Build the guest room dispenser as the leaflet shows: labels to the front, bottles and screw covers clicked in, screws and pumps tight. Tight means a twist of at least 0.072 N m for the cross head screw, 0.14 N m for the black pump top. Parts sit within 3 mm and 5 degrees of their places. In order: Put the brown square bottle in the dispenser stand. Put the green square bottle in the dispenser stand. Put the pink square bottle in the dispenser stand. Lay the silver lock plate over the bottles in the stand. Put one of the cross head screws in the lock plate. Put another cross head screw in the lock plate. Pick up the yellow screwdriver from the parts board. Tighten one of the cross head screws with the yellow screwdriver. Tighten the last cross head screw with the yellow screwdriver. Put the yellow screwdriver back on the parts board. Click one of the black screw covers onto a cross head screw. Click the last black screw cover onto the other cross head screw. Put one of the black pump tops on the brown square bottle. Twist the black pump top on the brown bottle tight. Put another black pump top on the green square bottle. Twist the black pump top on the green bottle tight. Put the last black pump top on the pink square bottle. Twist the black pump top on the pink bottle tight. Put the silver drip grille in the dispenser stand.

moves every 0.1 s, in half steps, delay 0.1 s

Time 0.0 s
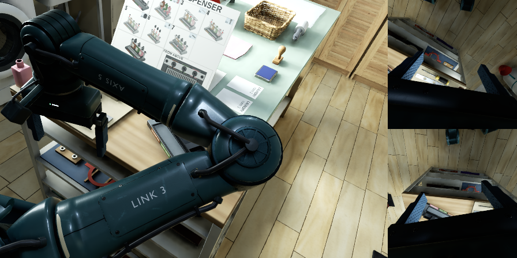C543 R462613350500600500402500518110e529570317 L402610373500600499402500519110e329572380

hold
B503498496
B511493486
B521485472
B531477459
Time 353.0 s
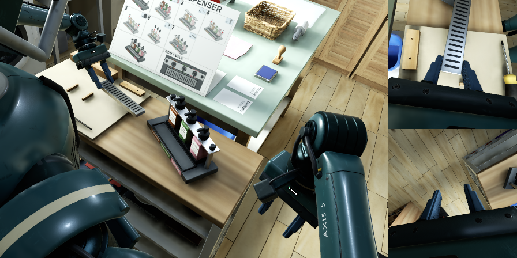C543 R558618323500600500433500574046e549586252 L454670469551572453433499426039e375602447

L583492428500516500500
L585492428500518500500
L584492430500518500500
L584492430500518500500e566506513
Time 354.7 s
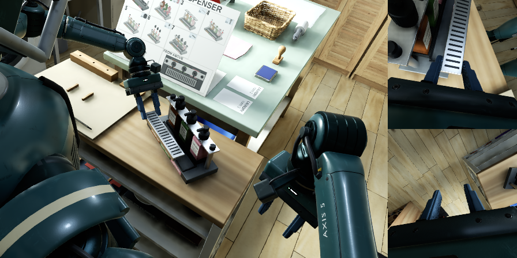C543 R558618323500600500433500574046e549586252 L495669436535573442415499447039e406607452

L523516514
L516518511500500498500
L509516506
L503516504
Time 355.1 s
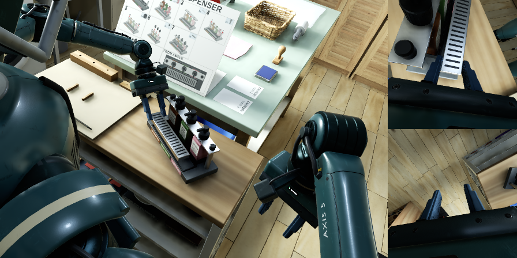C543 R558618323500600500433500574046e549586252 L499672439535573441415499448039e411609451

L502512500
L500508500
hold
L500502500
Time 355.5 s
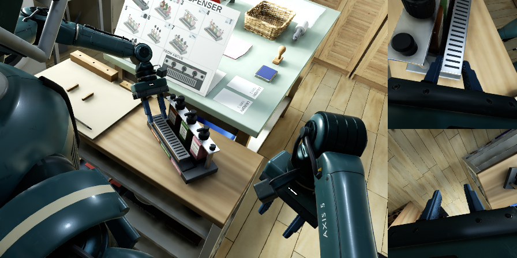C543 R558618323500600500433500574046e549586252 L499674439536572440415500448039e411611451

hold
hold
L500502500502500502510
L500502500502500502507
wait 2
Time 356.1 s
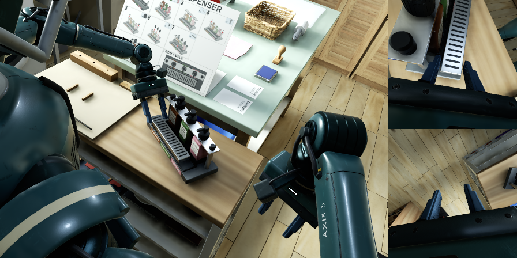C543 R558618323500600500433500574046e549586252 L499675439536572441415499448049e412611451

L496500509
L486500523500500498500
L480504535497500496500
L477510539
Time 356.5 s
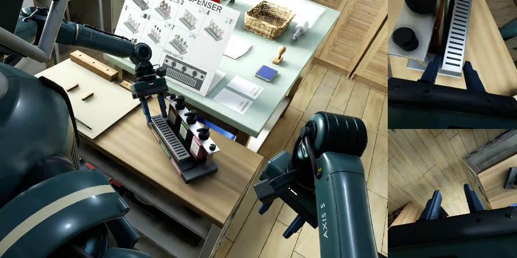C543 R558618323500600500433500574046e549586252 L498675442536572441415500448046e410611451

L484510530
L491504514
L498500502
hold
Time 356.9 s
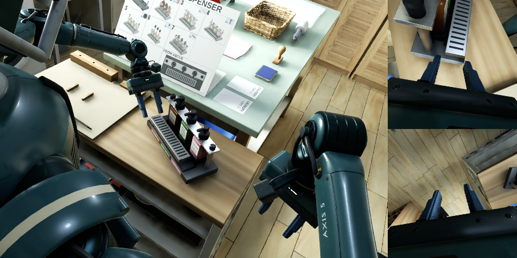C543 R558618323500600500433500574046e549586252 L495676447537571440415500448046e410612451

L500500500500500500470
hold
L500500500
Le502492502
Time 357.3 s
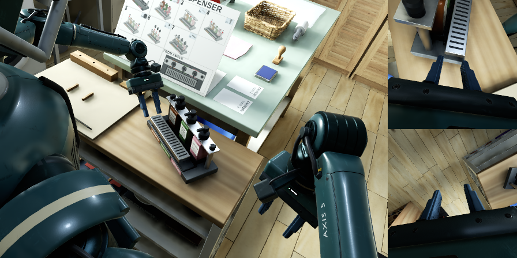C543 R558618323500600500433500574046e549586252 L495676447537571440415500448031e410612451

hold
hold
L503502495
L508500488
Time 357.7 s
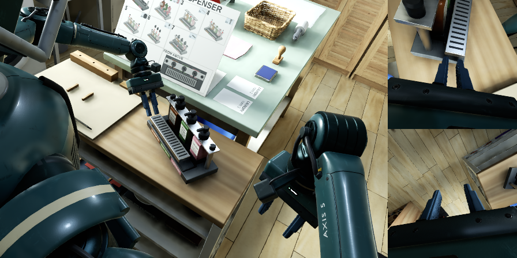C543 R558618323500600500433500574046e549586252 L495676447537571440415500448016e410611451

L511500482
L512500479
L512500479
L513500481
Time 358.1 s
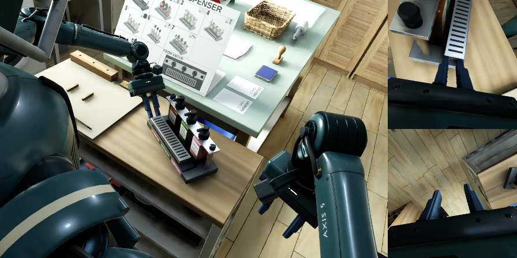C543 R558618323500600500433500574046e549586252 L497676444537571440415500448016e411612451

L509500484
L508500488
L504500491
L503500493
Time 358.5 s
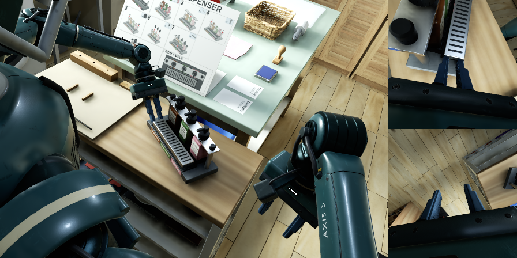C543 R558618323500600500433500574046e549586252 L499676441537571440415500448016e412612451

L502500498
hold
hold
L497494505
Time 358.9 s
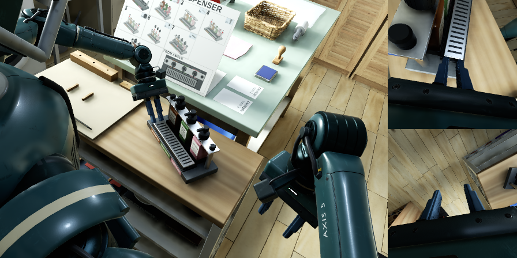C543 R558618323500600500433500574046e549586252 L499676440537571440415500448016e412612451

L494486509
L488468521
L482452530500500500534
L475432540
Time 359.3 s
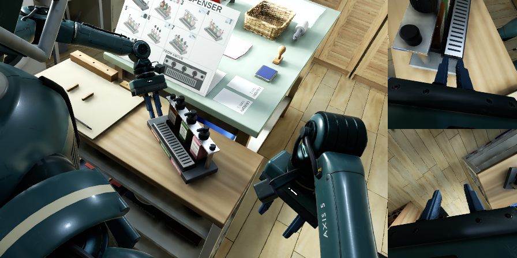C543 R558618323500600500433500574046e549586252 L498672443537571440415500448016e410610451

L472418544
L474414544e481458508
L477422537
L483442526
